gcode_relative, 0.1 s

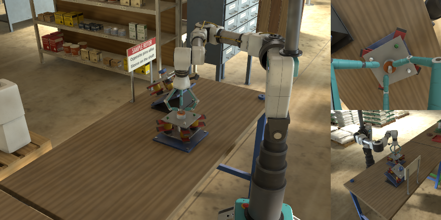R 440 -57 130, 2 -8 -100, -16 98 -8, 38, tips 0 -25 165, 23 13 167, -21 13 167. Base. Camera 217 1489 988, 17 -86 -48, -98 -18 -1

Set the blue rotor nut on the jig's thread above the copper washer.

G91 G1 X-0.9 Y-12.6 Z4.5 A1.4 B0.2 C3.2 S50.7
